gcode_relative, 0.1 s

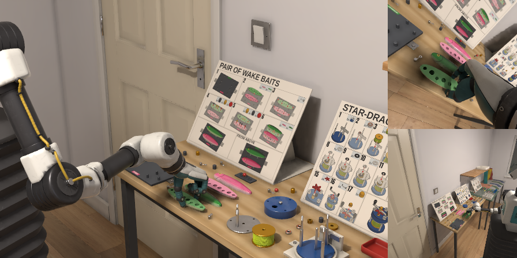R 412 -403 15, 0 0 -100, 95 -30 0, 17, tips 15 24 124, 15 67 126, 6 44 70, -10 40 62, -21 39 56. Base. Camera -805 -1280 837, 76 53 -38, 57 -82 -2

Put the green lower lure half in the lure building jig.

G91 G1 X0.4 Y-0.2 Z9.6 A0.0 B0.0 C0.0 S1.6
M100 (middle) 0.1 0.1 -1.8
M100 (ring) 0.1 -0.1 -1.8
